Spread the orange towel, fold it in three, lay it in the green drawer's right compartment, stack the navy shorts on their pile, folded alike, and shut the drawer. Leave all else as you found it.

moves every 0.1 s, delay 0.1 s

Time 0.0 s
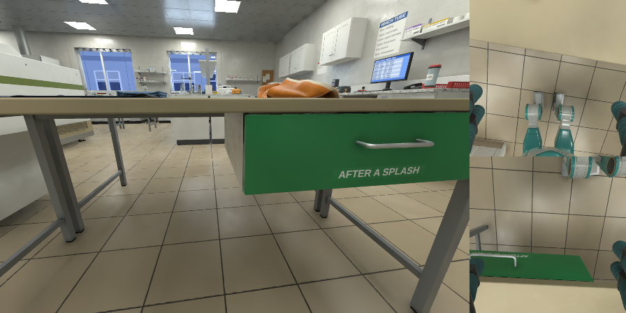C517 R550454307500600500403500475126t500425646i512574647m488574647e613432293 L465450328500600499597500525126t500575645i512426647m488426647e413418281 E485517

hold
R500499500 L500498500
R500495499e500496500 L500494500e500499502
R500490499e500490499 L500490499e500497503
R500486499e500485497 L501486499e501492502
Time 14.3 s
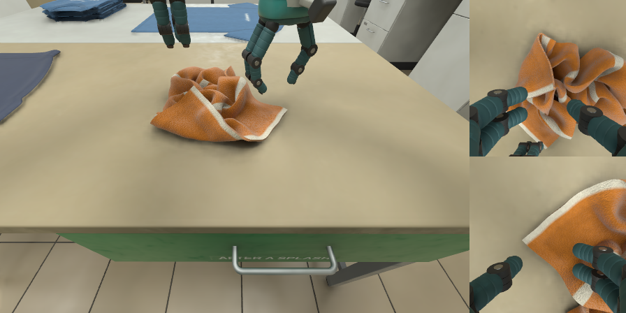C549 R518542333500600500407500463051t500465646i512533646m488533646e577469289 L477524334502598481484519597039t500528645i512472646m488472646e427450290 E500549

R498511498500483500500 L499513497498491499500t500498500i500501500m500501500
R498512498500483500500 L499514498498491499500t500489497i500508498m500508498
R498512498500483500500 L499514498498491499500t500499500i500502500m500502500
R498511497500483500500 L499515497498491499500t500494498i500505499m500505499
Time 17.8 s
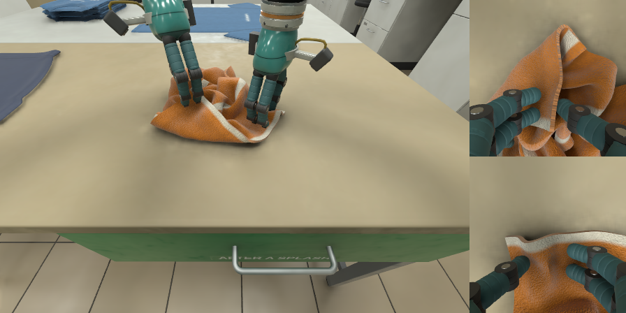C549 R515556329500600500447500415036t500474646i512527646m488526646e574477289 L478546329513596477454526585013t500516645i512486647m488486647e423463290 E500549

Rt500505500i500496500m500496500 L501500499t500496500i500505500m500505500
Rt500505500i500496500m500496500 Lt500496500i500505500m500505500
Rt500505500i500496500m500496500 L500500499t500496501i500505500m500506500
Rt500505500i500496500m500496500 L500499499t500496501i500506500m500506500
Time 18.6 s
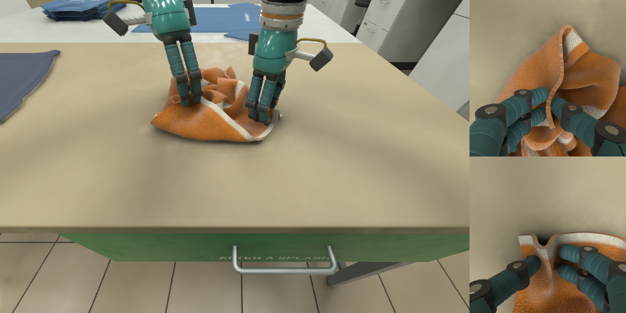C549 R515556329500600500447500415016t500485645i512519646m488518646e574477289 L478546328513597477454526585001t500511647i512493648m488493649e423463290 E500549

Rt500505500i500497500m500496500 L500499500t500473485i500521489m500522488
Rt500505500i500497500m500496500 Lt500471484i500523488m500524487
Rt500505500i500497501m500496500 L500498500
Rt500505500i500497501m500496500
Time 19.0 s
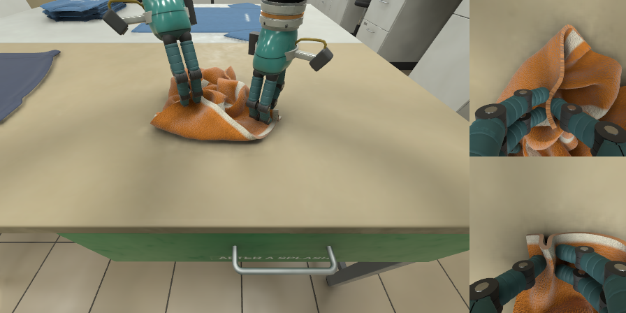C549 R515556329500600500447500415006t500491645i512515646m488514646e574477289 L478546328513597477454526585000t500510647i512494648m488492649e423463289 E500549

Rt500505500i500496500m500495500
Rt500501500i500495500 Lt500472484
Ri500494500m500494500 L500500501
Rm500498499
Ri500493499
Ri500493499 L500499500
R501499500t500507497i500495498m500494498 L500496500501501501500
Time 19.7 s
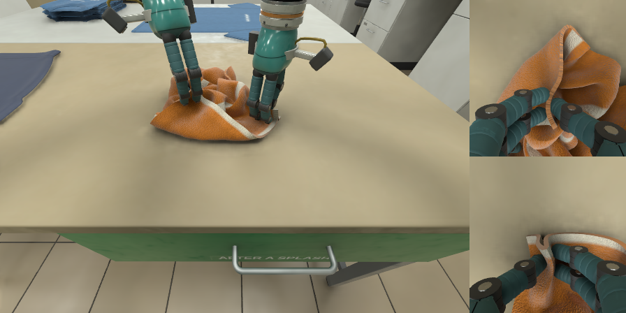C549 R515556329500600500447500415004t500491646i512511647m488513647e574477289 L478545328513596477454526585000t500510647i512494648m488492649e423462290 E500549

R501494500500501500500t500516492i500488494m500487495 L500493500502503502500
R501487500500503500500t500524487i500482491m500480492 L501488499503505502500
R501479500500504500500t500525485i500481490m500479490 L500484498505507502500
R501473500500505500500 L500480498506508503500
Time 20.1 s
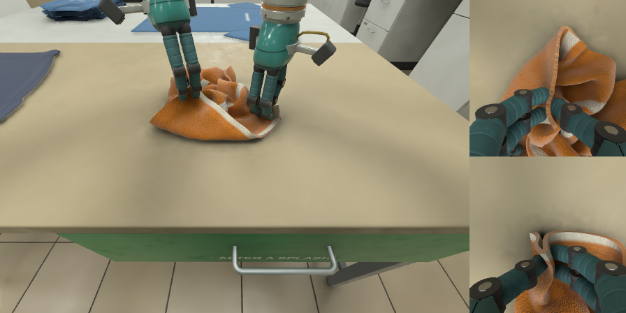C549 R515552329500600500444500417001t500492646i512510647m488512647e576474289 L478541328509598480459522588000t500510647i512494648m488492648e422457289 E500549

R501470500500506500500 L499478498506510504500
R502470500500507500500e505481501 L500477499507512504500
R502471501500507500500e505481500 L500477499507513503500
R502473500501508500500e505484500 L499478499505514502500
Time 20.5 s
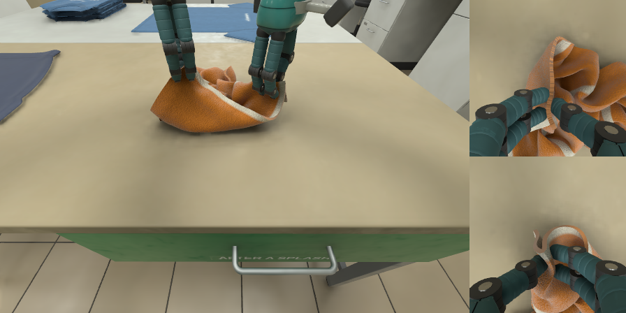C549 R516541329500600500438500422001t500492646i512509646m488512647e578468289 L478533327502599488470512595000t500510647i512494648m488493648e421451288 E500549

R502474500502509500500e506486499 L499480500503515501500
R502476501502509501500e505487499 L499482501503516500500
R502477502501509501500 L499481501503517500500
R502478501501509500500m500480491 L499482501503517500500
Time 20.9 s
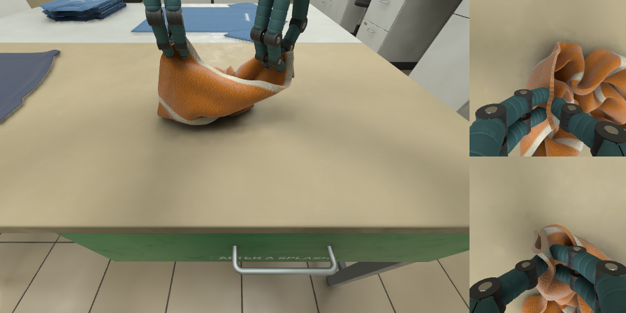C549 R517529329499600503428501430001t500492645i512509646m488511647e580462289 L477524328499600495492505600000t500510647i512494648m488493648e420445287 E500549

R502479501502509500500 L499484502503516500500
R503480501502510501500 L498484502503516500500
R503480502502510501500 L498483502503517500500
R502480502502509500500 L499483502503517500500
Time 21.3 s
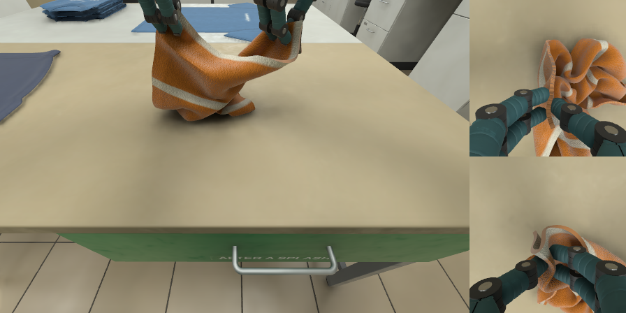C549 R518520330499600505419502441001t500493645i512509646m488511647e582457288 L477516328498600500517500599000t500510647i512494648m488493648e418441285 E500549

R502480502502509500500 L499484502503516501500
R502479502501509500500 L498484503503516501500
R502479502501509501500 L499482503503517500500
R501479502502509501500e501486498 L499482503503516500500
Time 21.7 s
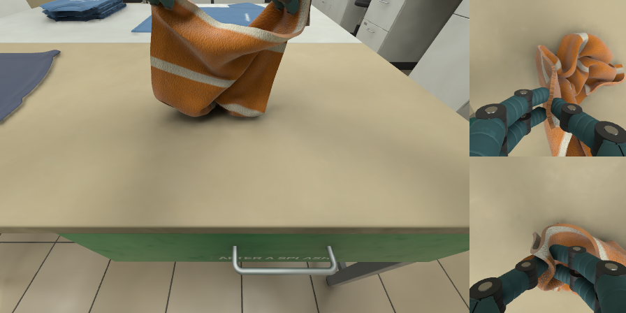C549 R519511331500600508412504453000t500493645i512509646m488511647e583452287 L476509330498600505541496591000t500510647i512494648m488493648e416438284 E500549

R501478502503509501500 L499481503503516501500
R501477502503509501500 L499480503504516501500
R501478502503508501500 L500479503504515502500
R501477503503508501500 L499479503503514503500
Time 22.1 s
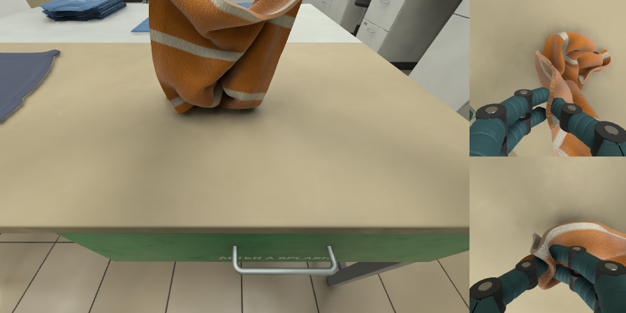C549 R519501332499599512406504466000t500493645i512509646m488511647e584447286 L476500331500599510562492578000t500510647i512494648m488493648e414434282 E500549

R501477504503508501500 L500479504503514503500
R501477504503508502500 L500479504504515503500
R501477504503509502500 L499479504504515503500
R501477504504509501500 L500477504504515503500
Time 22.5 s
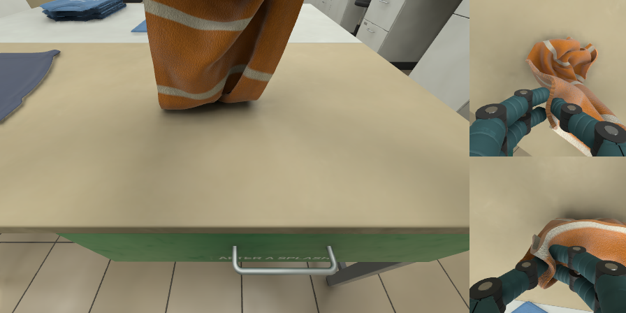C549 R520490333499598517402502479000t500493645i512509646m488511647e584441285 L475490333498599517580491559000t500510647i512494648m488492648e414430280 E500549

R501477504504508501500 L500477505504515503500
R501477504503508502500e498486496 L499478505503514503500
R500478505503508502500 L499478505503513502500
R500481505503507501500 L500480504503512502500
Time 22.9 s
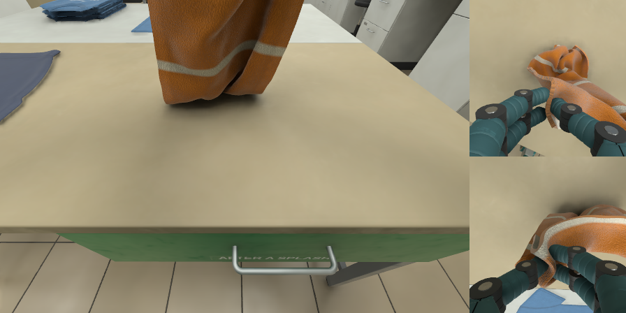C549 R520481335499598522401501490000t500493645i512509646m488510647e583437284 L475481335498598521590492542000t500510647i512494648m488492649e414427279 E500549

R500485503502505501500 L500485503503510502500
R500489502502504501500 L500489503502507501500
R500492502 L500492502501505501500
R500496501501501500500 L500496501
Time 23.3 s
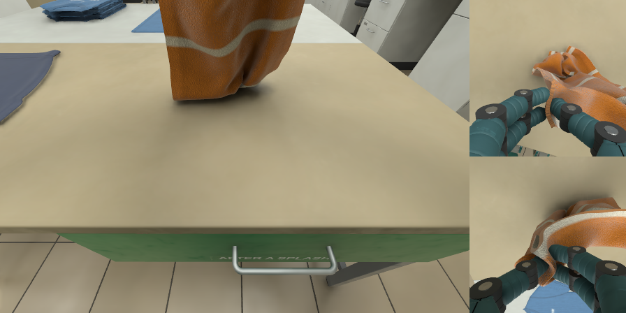C549 R520474337499597525400500498000t500493645i512509646m488510647e582433283 L475474336500597525596493528000t500510647i512494648m488492649e414425278 E500549

hold
hold
hold
hold
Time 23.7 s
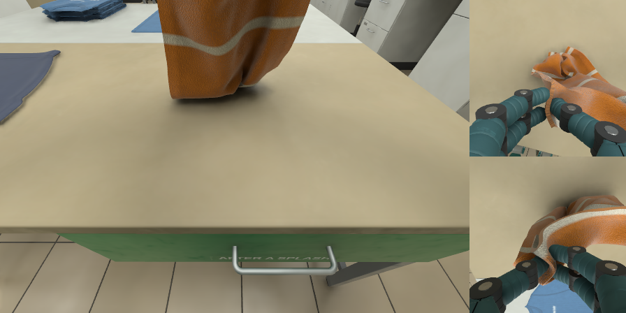C549 R520473337500597526400500499000t500493645i512509646m488510647e582433283 L475473337500597526596493526000t500510647i512494648m488492649e414425278 E500549

hold
hold
hold
hold
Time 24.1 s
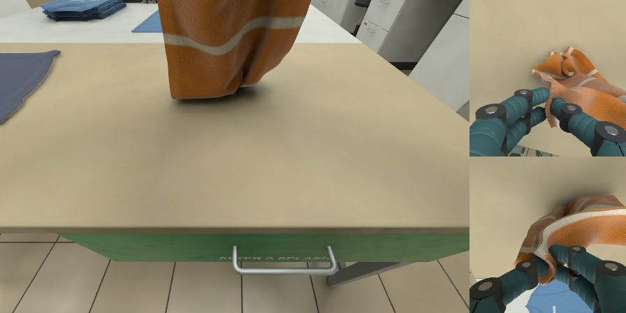C549 R520473337500596526400500499000t500493645i512509646m488510647e582433283 L475473337500597526596493526000t500510647i512494648m488492649e414425278 E500549

hold
hold
hold
hold
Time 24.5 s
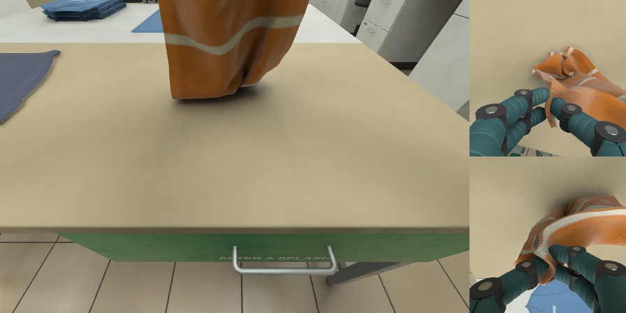C549 R520473337500597526400500499000t500493645i512509646m488510647e582433283 L475473337500597526596493526000t500510647i512494648m488492649e414425278 E500549

hold
hold
hold
hold
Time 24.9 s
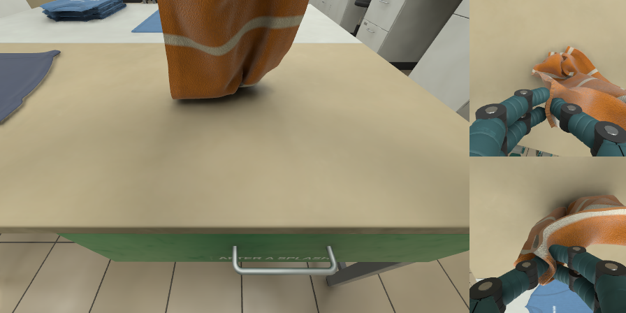C549 R520473337500597526400500499000t500493645i512509646m488510647e582433283 L475473337500597526596493526000t500510647i512494648m488492649e414425278 E500549

hold
hold
hold
hold
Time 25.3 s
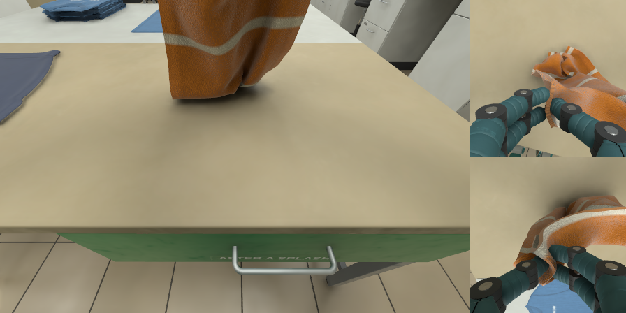C549 R520473337500597526400500499000t500493645i512509646m488510647e582433283 L475473337500597526596493526000t500510647i512494648m488492649e414425278 E500549

hold
hold
hold
hold
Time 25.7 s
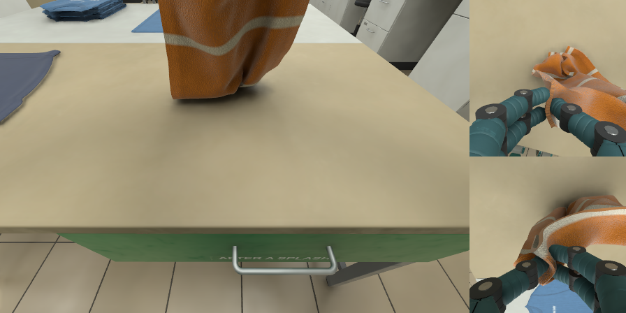C549 R520473337500597526400500499000t500493645i512509646m488510647e582433283 L475473337500597526596493526000t500510647i512494648m488492649e414425278 E500549

hold
R500495502501501500500 L500496501502500500500
R500490503503501500500 L500490503503500500500
R500484505505500500500 L499483506505500500500
R501479507506500500500 L499479508506500500500
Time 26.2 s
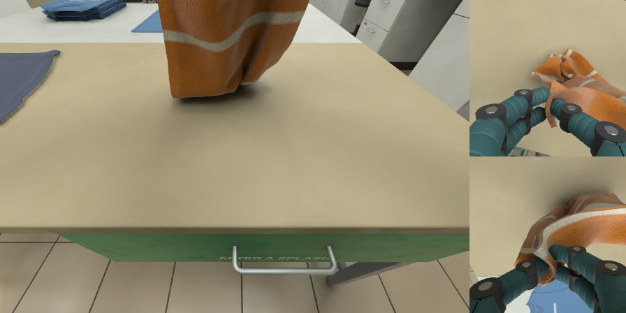C549 R520471338500596528400500500000t500493645i512509646m488510647e582432283 L475471337500596528596493526000t500510647i512494648m488492649e414424277 E500549

R502472510508500500500 L499472509508500500500e502487494
R502467512510500500500 L499467511510500500500e502485492
R501464512511500500500 L499464513511500500500e502486492
R501463512511500500500 L499463513511501500500
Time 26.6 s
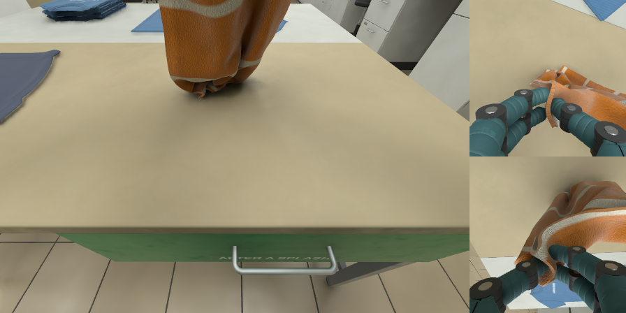C549 R521459342500592539400500499000t500493645i512509646m488510647e581427281 L475459342500592539596490525000t500510647i512494648m488492649e415419275 E500549

R501464513511500500500 L498465513511500500500
R501464513511500500500e495484493 L499464513511500500500
R501464512511501500500 L499464513511500500500
R501465512511501500500 L499465512511500500500
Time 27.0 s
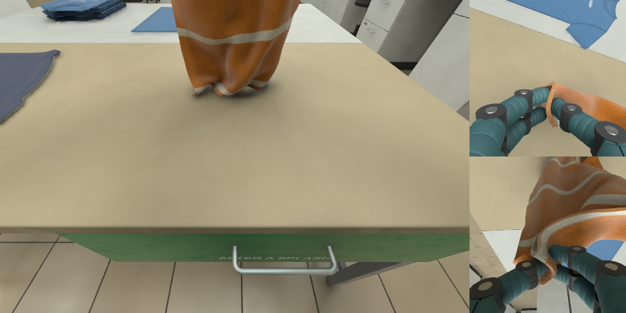C549 R521443348499585553400500499000t500493645i512509646m488510647e579421278 L474443348500585553596486523000t500510647i512494648m488492648e416414272 E500549

R501471511509500500500 L499471510509500501500
R501477509508500500500 L499477508507500501500
R501483506506500500500 L500483506506500500500
R500488504504500500500 L500487504504500500500
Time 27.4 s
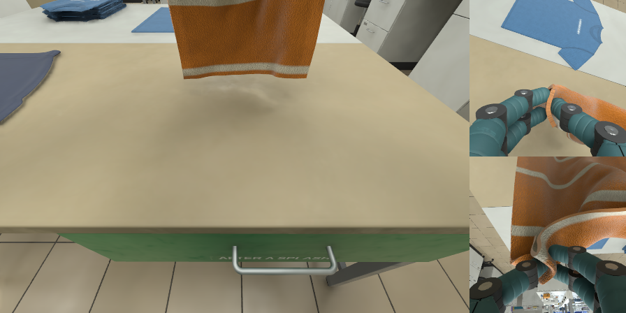C549 R521430353499577564400500500000t500493645i512509646m488510647e577417277 L474430353499577564597484521000t500510647i512494648m488492648e418410271 E500549

R500493502 L499493502502500500500
L500498501
hold
hold
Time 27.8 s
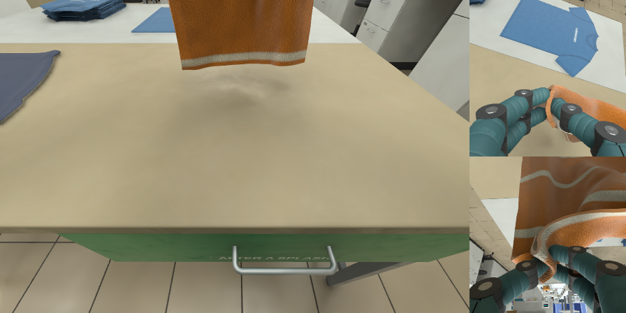C549 R522427354499574567400500499000t500493645i512509646m488510647e576416276 L474427354499574567597483520000t500510647i512494648m488492648e419410270 E500549

hold
E500488
E500462
E500429
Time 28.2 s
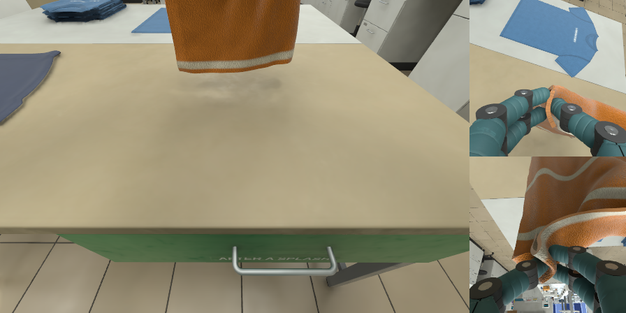C548 R522427354499574567400500499000t500493645i512509645m488510647e576416276 L474427354499574567596483520000t500510647i512494648m488492648e419410270 E500548

E500399
E500381
E500381
E500399
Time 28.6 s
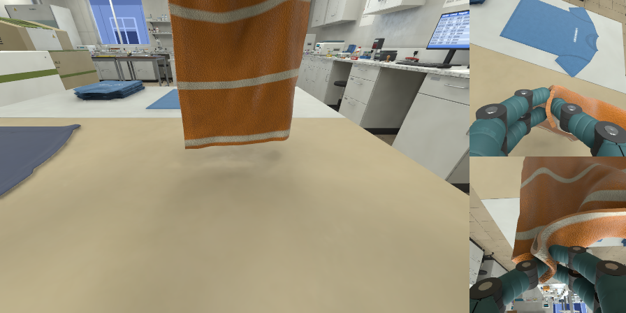C527 R522435351500574567400500500000t500493645i512509645m488510647e576424273 L474435351499574567597483520000t500510647i512494648m488492648e419417267 E500527

E500432
hold
hold
hold
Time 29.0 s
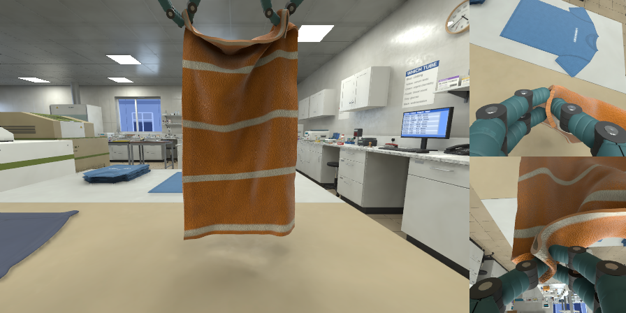C507 R522443351500574567400500500000t500493645i512509645m488510647e577432273 L474443351500574567597483520000t500510647i512494648m488492648e419425267 E500507

hold
hold
hold
hold
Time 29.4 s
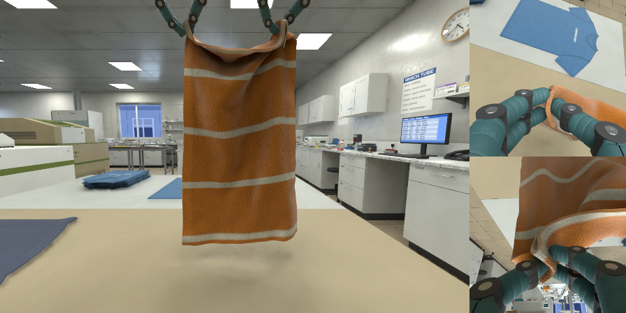C506 R522443351500574567400500500000t500493645i512509645m488510647e577432273 L474443351500574567597483520000t500510647i512494648m488492648e419426268 E500506

hold
hold
hold
hold
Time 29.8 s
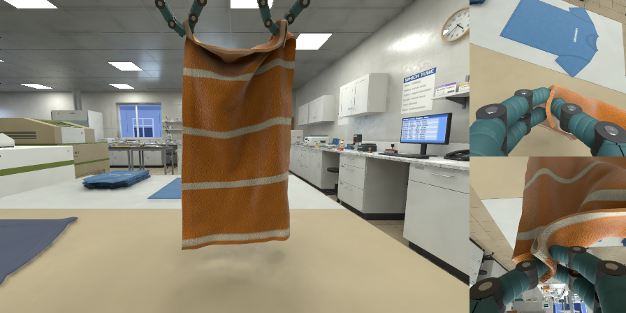C506 R522443351500574567400500500000t500493645i512508645m488510647e577432273 L474443351500574567597483520000t500510647i512494648m488492648e419426268 E500506

hold
hold
hold
hold
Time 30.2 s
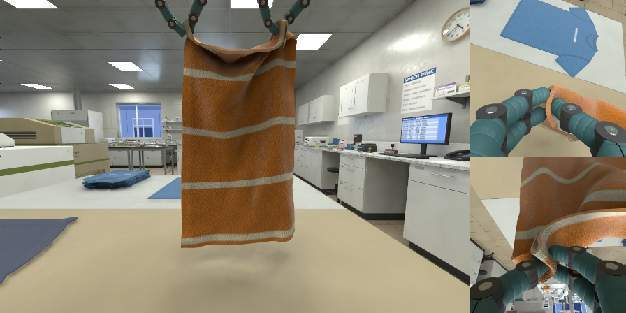C506 R522443351500574567400500500000t500493645i512508645m488510647e577432273 L474443351500574567597483520000t500510647i512494648m488492648e419426268 E500506

hold
hold
hold
hold
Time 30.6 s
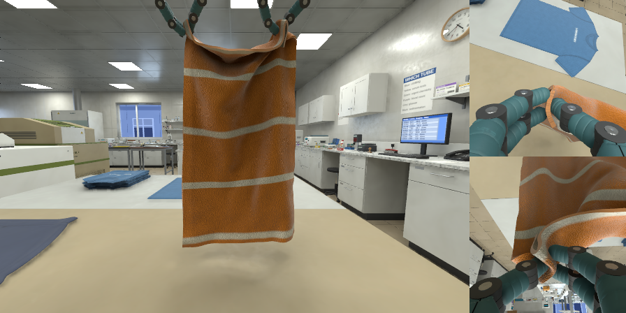C506 R522443351500574567400500500000t500493645i512508645m488510647e577432273 L474443351500574567597483520000t500510647i512494648m488492648e419426268 E500506

hold
hold
hold
hold
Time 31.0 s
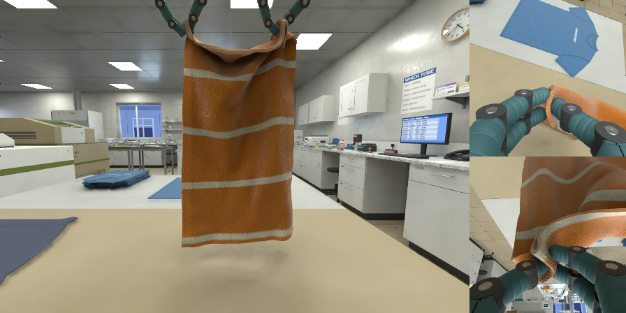C506 R522443351500574567400500500000t500493645i512508645m488510647e577432273 L474443351500574567597483520000t500510647i512494648m488492648e419426268 E500506

hold
hold
hold
hold
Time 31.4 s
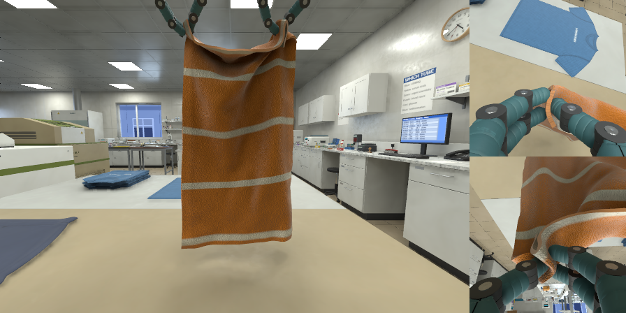C506 R522443351500574567400500500000t500493645i512508645m488510647e577432273 L474443351500574567597483520000t500510647i512494648m488492648e419426268 E500506

hold
hold
hold
hold
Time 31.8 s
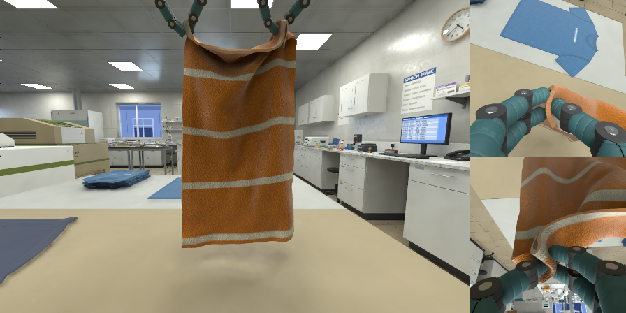C506 R522443351500574567400500500000t500493645i512508645m488510647e577432273 L474443351500574567597483520000t500510647i512494648m488492648e419426268 E500506

hold
hold
hold
E500509
E500532
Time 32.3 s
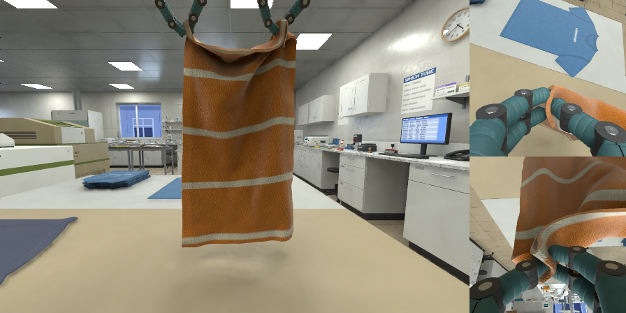C506 R522443351500574567400500500000t500493645i512508645m488510647e577432273 L474443351500574567597483520000t500510647i512494648m488492648e419426267 E500506

E500565
E500596
E500612
E500609
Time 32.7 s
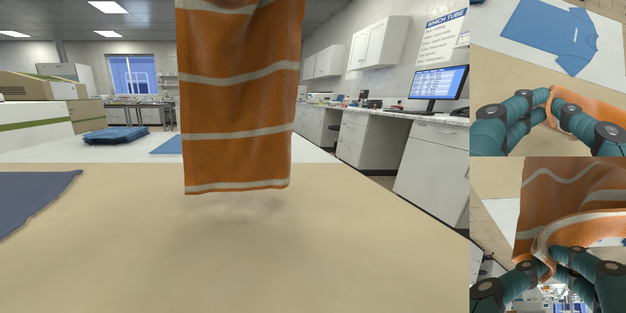C522 R522437351500574567400500500000t500493645i512508645m488510647e576426273 L474437351500574567597483520000t500510647i512494648m488492648e419419267 E500522

E500586
hold
hold
hold
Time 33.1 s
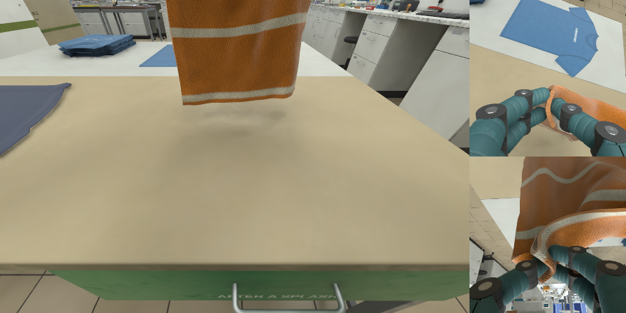C542 R522429353499574567400500499000t500493645i512508645m488510647e576418275 L474429353499574567596483520000t500510647i512494648m488492648e419412269 E500542

Ri500483493
hold
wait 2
R500500503501500500500 L500500503501500500500
R500500507502500500500 L500500507
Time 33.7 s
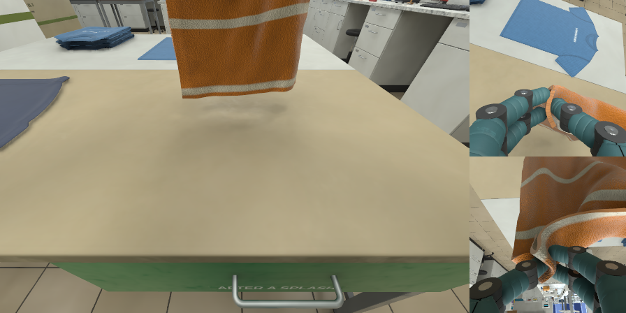C543 R522429353499574567400500499000t500493645i512508645m488510647e576418275 L474429353499574567596483520000t500510647i512494648m488492648e419412269 E500543

R500500512503500500500 L499501512502501501500
R500500516504500500500 L499501516504501501500
R501501520505500500500 L499500520505501502500
R501501523506500500500 L500500523506502502500
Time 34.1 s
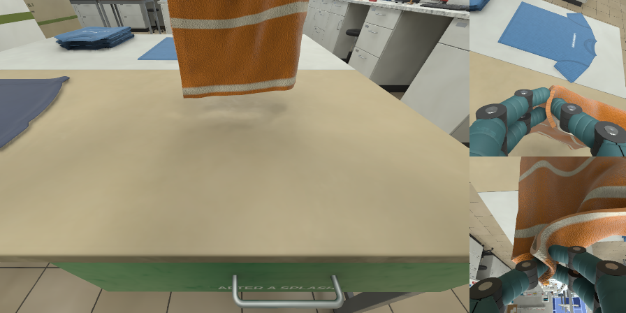C543 R522429359499571570400500499000t500493645i512508645m488510647e575419276 L473429359499571570597483518000t500510647i512494648m488492648e420413270 E500543

R501501525507501500500 L500500525507502502500
R501500526507501500500 L499500526507502502500
R500500526507500500500 L499500526507502502500
R501501526507500500500e491503504 L499500526507501501500
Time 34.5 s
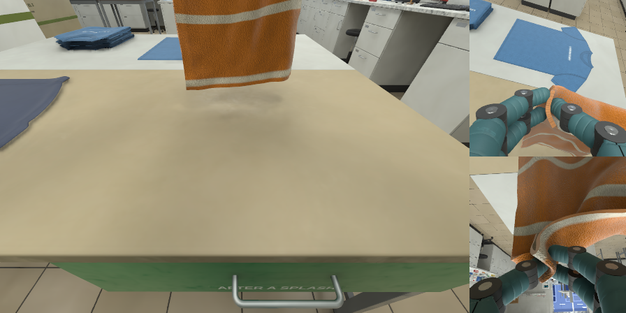C543 R522429370500564577400500500000t500493645i512508645m488510647e572422278 L473429370499564577598485514000t500510647i512495648m488492648e424416273 E500543

R501501526507500499500 L499501525506501501500
R500500525507500500500 L499501525507502502500
R500503525506500500500 L499502525507502502500
R501504526507500500500 L499504526507501502500
